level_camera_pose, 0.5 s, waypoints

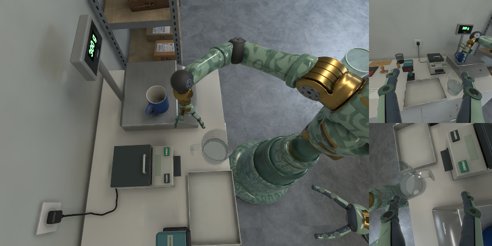R -9 641 247, 10 87 -48, -98 17 11, 83, tips 0 -50 96, 0 49 97. L 273 485 -18, -97 18 18, 18 2 98, 83, tips 0 50 96, 0 -49 97. Camera 1693, -4 93 37, 100 4 0
R498660312510587452402517511083t500500500i500500500 L568621246403518518518502598083t500500500i500500500

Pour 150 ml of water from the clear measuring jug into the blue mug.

R500662307523587456403523493083t500500499 L568621246403517518519502598083
